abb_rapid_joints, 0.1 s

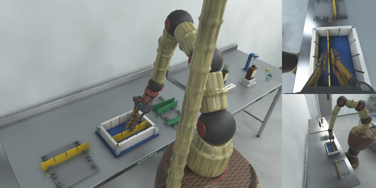R joints 7 39 28 98 55 41 22, 512 91 80, -11 55 -83, 98 19 0, 15. Torso joints 424. Base. Camera -391 543 1052, 70 -39 -59, -44 -89 6
MoveAbsJ [7.1,38.8,27.7,98.4,54.7,41.1,21.9], vmax, fine, tool0;
g_MoveTo 15.0;
Set_torso [423.8];
Set_base [0.0,0.0,0.0];

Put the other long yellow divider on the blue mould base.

MoveAbsJ [5.9,34.5,26.4,101.3,53.0,42.6,25.5], vmax, fine, tool0;
g_MoveTo 28.0;
